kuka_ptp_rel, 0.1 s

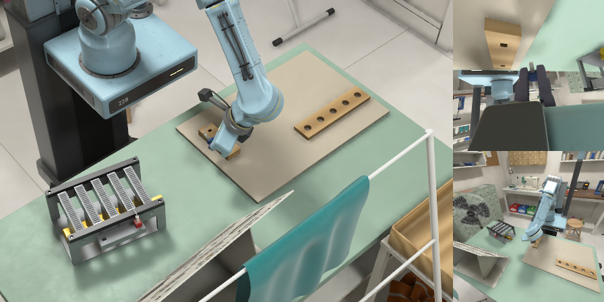R joints -11 42 -14 92 -31 87 -54, 537 -27 69, -43 -25 -87, 50 -86 0, 13. Torso joints 518. Camera 1408 -803 1369, -48 45 -75, 66 75 3

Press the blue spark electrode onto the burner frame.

PTP_REL {A1 -2.78, A2 1.22, A3 -0.39, A4 -0.49, A5 -6.16, A6 2.54, A7 -3.82}
GRIP(0.0)
